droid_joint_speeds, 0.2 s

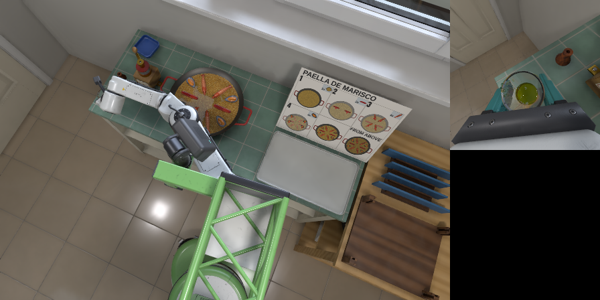R joints -39 77 -94 42 -117 40 33, 683 701 850, 32 59 -74, 87 -48 0, 58. Torso joints 400. Base. Camera 306 27 2004, 25 9 -96, 31 -95 0

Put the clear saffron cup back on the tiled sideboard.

[-0.13, -0.14, 0.04, -0.30, 0.03, -0.16, -0.15, 0.48, 0.000, 0.000, 0.000, 0.00]
